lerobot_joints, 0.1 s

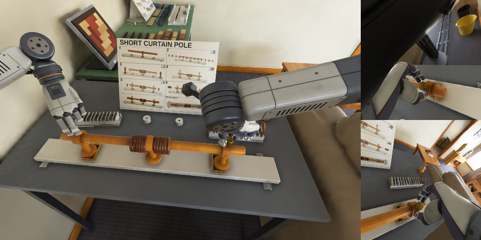R joints 108 25 -107 124 74 -102 139, 451 -100 156, 0 0 -100, 73 -68 0, 29, tips 15 24 124, 24 69 125, 6 69 125, -10 42 58, -22 41 53. L joints 78 64 -73 86 119 -112 -110, 450 368 157, 0 0 -100, 77 64 0, 29, tips 15 -25 124, 24 -68 125, 6 -69 126, -10 -41 58, -22 -41 52. Torso joints 627. Base. Camera 130 8 559, 69 7 -72, 10 -100 0
{"right_j1.pos": 107.5, "right_j2.pos": 24.6, "right_j3.pos": -106.6, "right_j4.pos": 123.7, "right_j5.pos": 74.5, "right_j6.pos": -102.1, "right_j7.pos": 139.4, "right_grip.pos": 31, "right_thumb_x.pos": 14.7, "right_thumb_y.pos": 24.3, "right_thumb_z.pos": 123.8, "right_index_x.pos": 23.7, "right_index_y.pos": 68.9, "right_index_z.pos": 125.5, "right_middle_x.pos": 5.9, "right_middle_y.pos": 68.6, "right_middle_z.pos": 124.9, "right_ring_x.pos": -10.3, "right_ring_y.pos": 41.8, "right_ring_z.pos": 58.0, "right_little_x.pos": -22.1, "right_little_y.pos": 40.6, "right_little_z.pos": 52.5, "left_j1.pos": 78.3, "left_j2.pos": 63.8, "left_j3.pos": -72.9, "left_j4.pos": 86.2, "left_j5.pos": 119.1, "left_j6.pos": -111.7, "left_j7.pos": -110.2, "left_grip.pos": 30, "left_thumb_x.pos": 14.6, "left_thumb_y.pos": -24.6, "left_thumb_z.pos": 124.3, "left_index_x.pos": 23.6, "left_index_y.pos": -68.2, "left_index_z.pos": 124.8, "left_middle_x.pos": 6.2, "left_middle_y.pos": -69.1, "left_middle_z.pos": 125.5, "left_ring_x.pos": -10.0, "left_ring_y.pos": -41.4, "left_ring_z.pos": 57.9, "left_little_x.pos": -22.1, "left_little_y.pos": -40.9, "left_little_z.pos": 51.7, "t1.pos": 627.2, "forward.pos": 0.0, "left.pos": 0.0, "turn_left.pos": 0.0}

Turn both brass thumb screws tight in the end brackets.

{"right_j1.pos": 108.9, "right_j2.pos": 31.2, "right_j3.pos": -108.1, "right_j4.pos": 130.4, "right_j5.pos": 64.9, "right_j6.pos": -92.0, "right_j7.pos": 121.2, "right_grip.pos": 31, "right_thumb_x.pos": 14.7, "right_thumb_y.pos": 24.3, "right_thumb_z.pos": 124.8, "right_index_x.pos": 23.7, "right_index_y.pos": 68.8, "right_index_z.pos": 125.5, "right_middle_x.pos": 5.9, "right_middle_y.pos": 69.1, "right_middle_z.pos": 124.9, "right_ring_x.pos": -9.3, "right_ring_y.pos": 38.8, "right_ring_z.pos": 62.0, "right_little_x.pos": -21.1, "right_little_y.pos": 38.6, "right_little_z.pos": 56.5, "left_j1.pos": 76.4, "left_j2.pos": 69.8, "left_j3.pos": -71.4, "left_j4.pos": 89.8, "left_j5.pos": 122.3, "left_j6.pos": -100.0, "left_j7.pos": -94.4, "left_grip.pos": 31, "left_thumb_x.pos": 14.0, "left_thumb_y.pos": -24.7, "left_thumb_z.pos": 124.2, "left_index_x.pos": 23.6, "left_index_y.pos": -69.2, "left_index_z.pos": 125.8, "left_middle_x.pos": 6.2, "left_middle_y.pos": -69.7, "left_middle_z.pos": 125.5, "left_ring_x.pos": -10.0, "left_ring_y.pos": -40.4, "left_ring_z.pos": 63.9, "left_little_x.pos": -21.1, "left_little_y.pos": -38.9, "left_little_z.pos": 56.7, "t1.pos": 627.4, "forward.pos": -0.1, "left.pos": 0.0, "turn_left.pos": 0.0}
